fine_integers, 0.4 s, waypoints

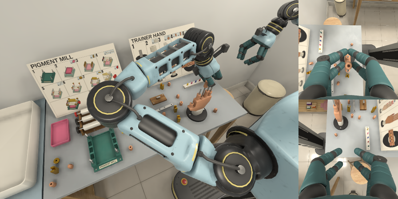R 403 -242 237, 1 50 -87, 100 -2 0, 26, tips 18 -21 131, 19 21 131, -19 21 131, -19 -21 131. L 355 5 254, -3 -50 -86, -100 3 2, 0, tips 19 5 130, 19 -8 130, -19 -14 131, -19 16 131. Base. Camera 60 401 676, 57 -23 -79, -41 -91 -3
40349,-24207,23699,-19484,-19099,-5205,2633,1844,-2128,13125,1857,2125,13082,-1857,2133,13106,-1857,-2118,13106,35469,550,25438,18893,-19362,4879,0,1857,543,13048,1857,-773,13047,-1857,-1443,13061,-1857,1560,13078,0,0,0

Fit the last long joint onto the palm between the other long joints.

40348,-24213,23698,-19488,-19103,-5201,2636,1844,-2115,13136,1857,2131,13077,-1857,2114,13121,-1857,-2141,13116,35457,498,24115,18904,-19357,4873,0,1857,295,12951,1857,-438,12911,-1857,-1012,12904,-1857,1155,12989,8,-7,1
